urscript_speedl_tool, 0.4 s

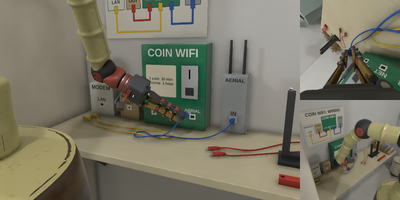R 81 260 805, 84 50 -20, -22 66 72, 12. Camera 350, -1 25 97, 100 3 0

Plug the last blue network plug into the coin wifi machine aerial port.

speedl(in_tool([-0.022, 0.048, 0.020, 0.43, -0.38, -0.97]), a=5)
rq_move(255)
